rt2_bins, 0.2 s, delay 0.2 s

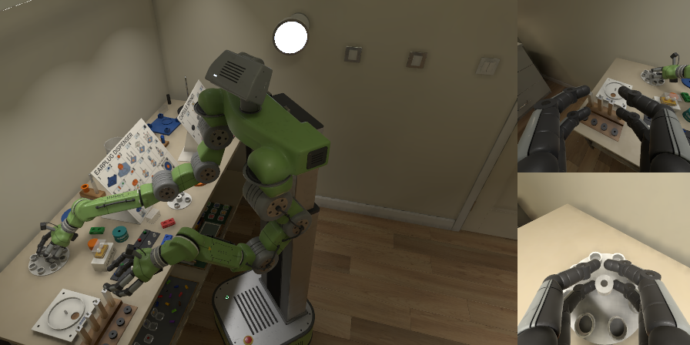R 799 -288 40, 79 -2 -62, -2 -100 0, 4, tips 18 -12 143, 18 8 142, -18 19 146, -18 -18 145. L 551 135 263, 84 -29 -45, -32 -95 0, 40, tips 18 28 147, 18 -28 147, -18 -28 147, -18 28 147. Base. Camera 443 852 1150, -35 -68 -64, -89 46 -1

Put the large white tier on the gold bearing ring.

0 128 128 128 128 128 128 215 128 117 134 128 145 137 128 145 137 128 110 138 128 128 128 128 128 128 175 128 128 128 128 128 128 128 128 128 128 128 128 128 128 128
